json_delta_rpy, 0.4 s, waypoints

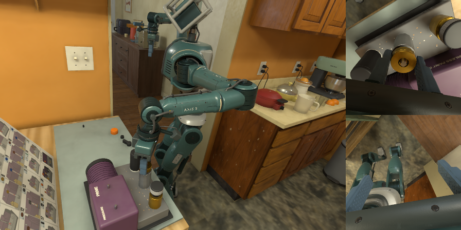R 252 -243 346, 0 0 -100, 0 -100 0, 110. L 181 591 147, 0 0 -100, 18 98 0, 40. Base. Camera 157 1067 604, -8 -88 -47, -99 1 13

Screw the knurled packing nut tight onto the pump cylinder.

{"right": {"position": {"x": 0.2, "y": 0.1, "z": 0.2}}, "left": {"rotation": {"roll": 0.0, "pitch": 0.0, "yaw": -11.8}, "grip": 0.26}}
